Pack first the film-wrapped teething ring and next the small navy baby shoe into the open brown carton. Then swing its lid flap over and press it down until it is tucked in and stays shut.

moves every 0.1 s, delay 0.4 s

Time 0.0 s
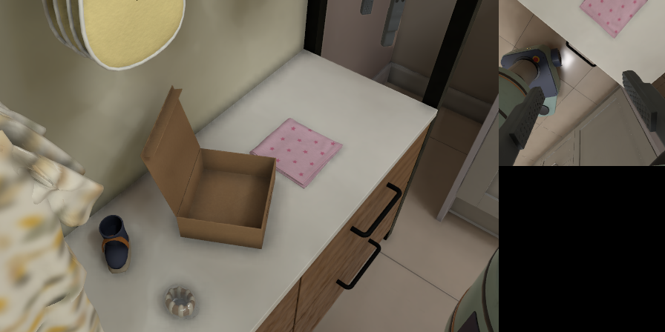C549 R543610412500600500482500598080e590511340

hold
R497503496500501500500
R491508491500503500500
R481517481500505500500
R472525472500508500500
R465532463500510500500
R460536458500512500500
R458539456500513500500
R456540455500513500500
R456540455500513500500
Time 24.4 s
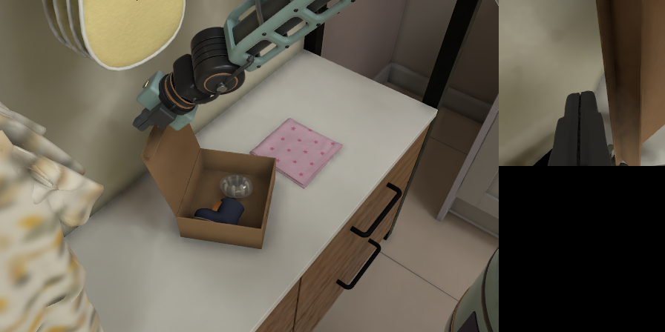C549 R439655400432572513571569487000e553552374

hold
R501500500
R508500498
R518501496
R533500493500500499500
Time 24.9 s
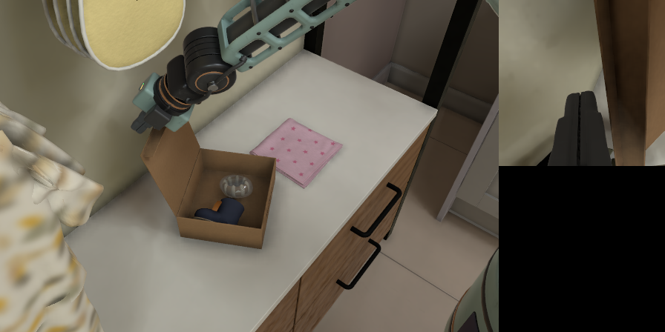C549 R438656400434574512573567486000e553556378

R547500491500500498500
R557503489499500495500
R564509488499500491500
R566517488498500488500
R565525487497500486500
R562532487497500485500e517495508
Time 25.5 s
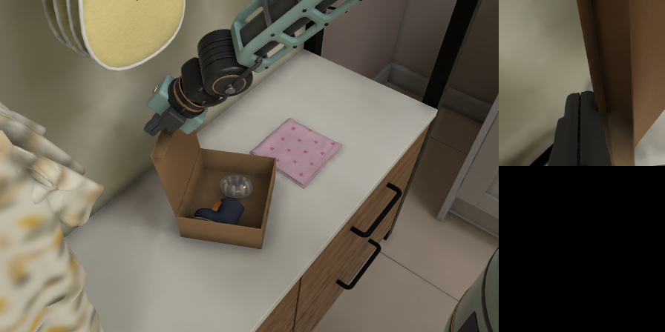C549 R446657399435575512573567486000e555550375

R559538488497500484500e510501509
R554545489497500483500e502509510
R548551490496500483500e495517513
R540555492496500484500e488524514
R532555494497500486500e482527512
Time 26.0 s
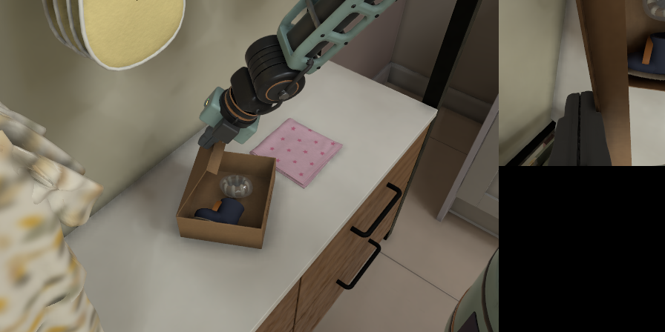C549 R471663394446584511582555484000e564541373

R522549495
R514540497
R507530498500500498500
R504522499
R501517500
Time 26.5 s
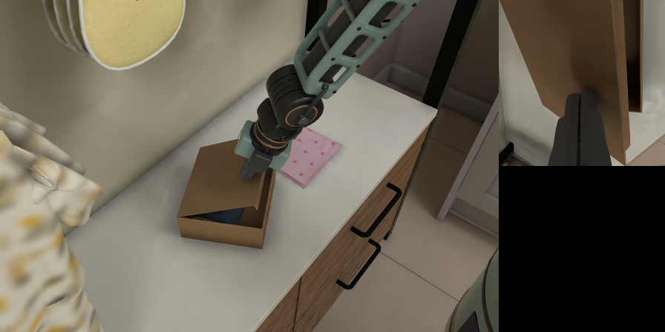C549 R489682391465593507592536482000e562547377

R501513500
hold
R500504500
hold
hold
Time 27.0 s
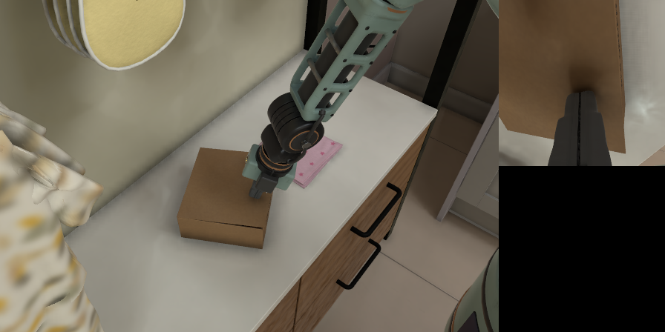C549 R493695390469595506593531482000e553554376

R500493500
R501482500500500500526
R506464499
R513450497500500500540
R520443496500500500540e552462502
R525443495500500500540e553462499
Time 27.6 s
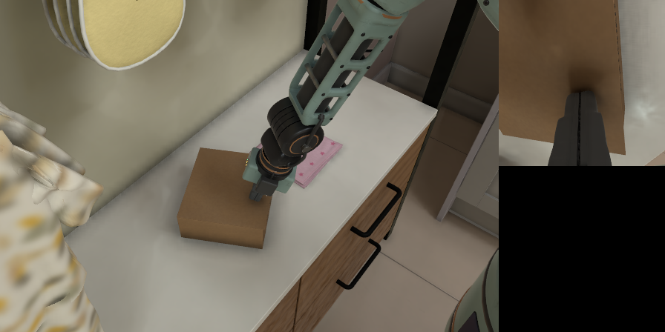C549 R493697390469595506593531482000e552554376

R523452495500500500540e546468496
R519464496e536476496
R512479497e522487498
Re512494499
hold
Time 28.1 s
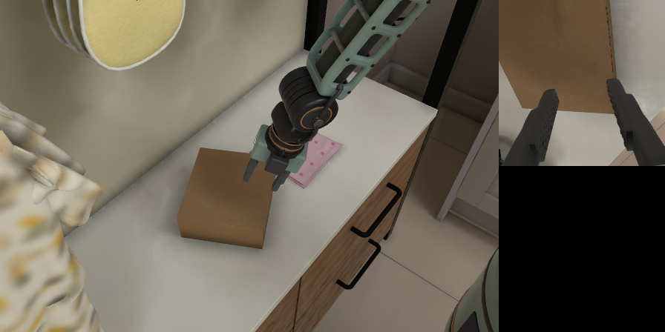C549 R498679389469595506593531482055e567543377

hold
R500499500
hold
hold
hold
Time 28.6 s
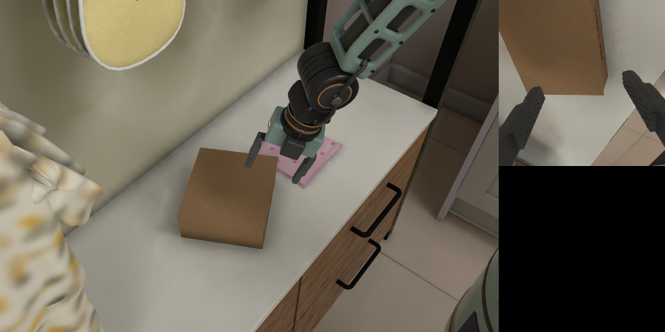C549 R503670388469595506593531482080e577537376

hold
hold
hold
hold
hold
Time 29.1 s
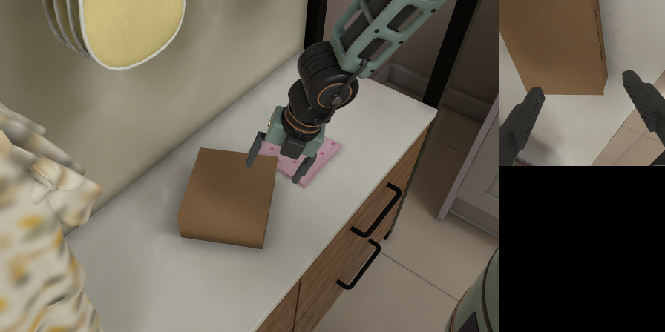C549 R503670388469595506593531482080e577537376

hold
hold
hold
hold
hold
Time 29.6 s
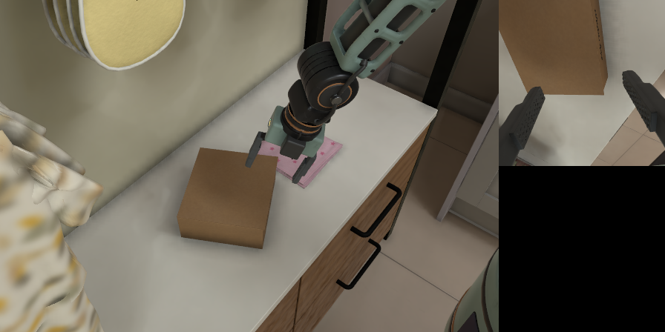C549 R503670388469595506593531482080e577537376

done
